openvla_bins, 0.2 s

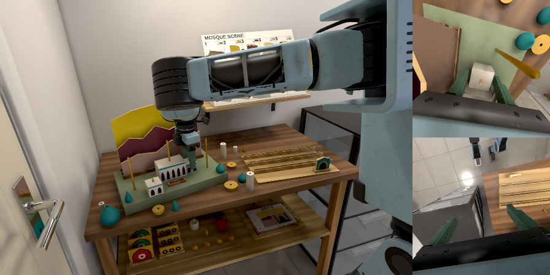R 555 -170 873, 5 91 41, -96 16 -23, 110. L -61 85 887, 5 91 41, 44 35 -83, 55. Base. Camera 513, -5 -91 -41

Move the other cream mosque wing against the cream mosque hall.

128 128 128 128 128 128 255 128 125 127 128 128 128 127 128 128 128
